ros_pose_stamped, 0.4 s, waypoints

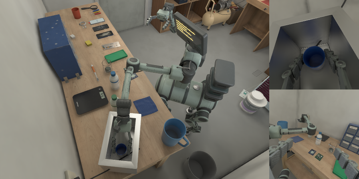R 379 -60 285, 18 97 -18, 98 -19 -5, 116. L 298 778 108, -19 70 -69, 96 26 0, 63. Camera 160 951 943, 20 -54 -82, -94 -35 0
right_pose: {position: {x: 0.3790, y: -0.0595, z: 0.2847}, orientation: {x: -0.600, y: -0.477, z: -0.484, w: 0.422}}
right_gripper: {position: 0.1160}
left_pose: {position: {x: 0.2978, y: 0.7781, z: 0.1081}, orientation: {x: -0.558, y: -0.730, z: -0.239, w: 0.313}}
left_gripper: {position: 0.0629}

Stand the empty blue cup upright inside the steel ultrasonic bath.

left_pose: {position: {x: 0.2963, y: 0.7818, z: 0.1859}, orientation: {x: -0.557, y: -0.732, z: -0.238, w: 0.313}}
